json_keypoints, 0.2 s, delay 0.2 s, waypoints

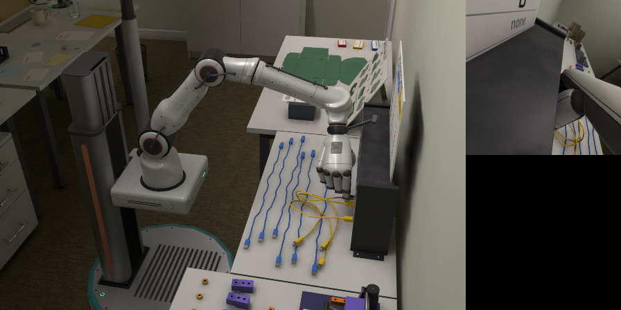R 734 -123 96, 17 -1 -98, -7 -100 -1, 2, tips 19 49 176, 23 82 177, 9 64 89, -15 61 80, -31 60 72. Base. Camera 719 -1508 1144, -21 81 -55, 97 23 -3
{"arm": {"points": [712.6, -121.7, 214.4, 734.4, -111.4, 96.3, 732.8, -133.7, 96.2], "thumb": [19.3, 49.4, 175.8], "index": [22.6, 82.1, 177.3], "middle": [9.3, 63.9, 88.8], "ring": [-14.7, 61.3, 79.6], "little": [-31.3, 59.8, 72.0]}, "base": [0.0, 0.0, 0.000]}

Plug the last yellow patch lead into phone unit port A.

{"arm": {"points": [680.6, -121.2, 205.4, 723.9, -111.3, 93.3, 723.1, -133.6, 93.3], "thumb": [19.9, 49.4, 175.7], "index": [22.4, 82.8, 177.3], "middle": [9.1, 62.5, 89.9], "ring": [-13.7, 61.3, 79.6], "little": [-30.5, 59.4, 72.3]}, "base": [-0.1, 0.3, 0.000]}
